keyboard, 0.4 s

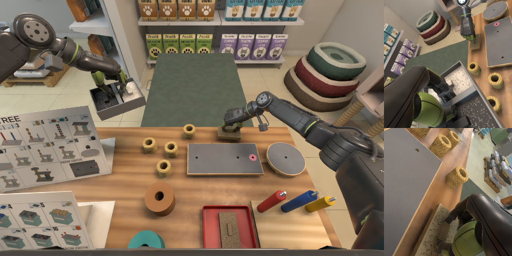R 180 622 469, 1 100 10, -100 0 9, 19, tips 15 23 124, 15 70 125, 6 44 64, -10 41 58, -21 41 52. L -244 348 414, -1 100 -1, -87 -1 -50, 7, tips 15 -35 124, 23 -57 125, 7 -57 125, -10 -43 56, -22 -42 51. Base. Head 0 52. Camera 680, 0 79 61, 100 0 0

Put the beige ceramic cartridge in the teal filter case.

R> a31 r39 s7 e12 x15 L> x7
